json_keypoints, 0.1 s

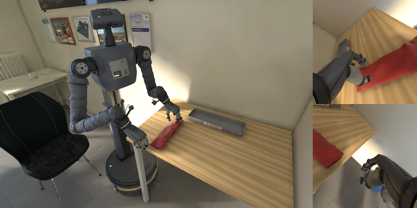R 510 -153 119, 0 0 -100, 91 40 0, 20, tips 15 29 124, 24 64 125, 7 65 125, -10 40 66, -21 39 59. L 443 165 77, 1 0 -100, -94 -34 -1, 36, tips 15 -21 125, 24 -72 126, 7 -72 126, -10 -40 66, -22 -39 60. Base. Camera 1039 -450 734, -67 53 -52, 65 76 -6
{"right": {"points": [510.7, -152.6, 239.0, 492.0, -160.8, 119.1, 528.7, -144.6, 119.0], "thumb": [15.1, 29.2, 124.0], "index": [23.6, 64.0, 125.2], "middle": [6.5, 64.7, 124.9], "ring": [-9.7, 40.0, 66.2], "little": [-21.0, 39.4, 59.5]}, "left": {"points": [442.4, 164.3, 197.1, 416.9, 155.1, 76.8, 469.9, 174.2, 77.4], "thumb": [14.8, -21.0, 124.7], "index": [23.6, -72.3, 125.7], "middle": [6.6, -72.5, 125.6], "ring": [-10.0, -39.9, 66.3], "little": [-21.6, -38.7, 59.8]}, "base": [0.0, 0.0, 0.000]}

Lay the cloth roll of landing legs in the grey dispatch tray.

{"right": {"points": [510.7, -155.2, 238.9, 491.9, -163.1, 118.9, 528.8, -146.8, 118.8], "thumb": [15.4, 29.3, 123.7], "index": [23.6, 64.0, 125.1], "middle": [6.5, 64.8, 124.9], "ring": [-9.7, 40.8, 65.7], "little": [-20.8, 39.5, 59.5]}, "left": {"points": [442.4, 161.8, 197.0, 417.0, 152.9, 76.7, 469.9, 171.8, 77.3], "thumb": [14.9, -20.8, 124.7], "index": [23.6, -72.4, 125.6], "middle": [6.5, -71.9, 125.5], "ring": [-10.0, -39.9, 66.4], "little": [-21.2, -38.8, 59.1]}, "base": [0.0, 0.0, -0.082]}
